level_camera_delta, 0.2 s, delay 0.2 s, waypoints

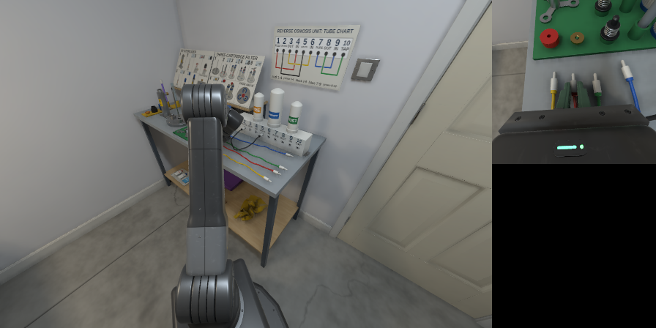R -168 496 827, -50 76 42, 64 0 77, 12. Camera 512, 0 62 78, 100 0 0

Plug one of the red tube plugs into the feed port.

R512449519500522500488
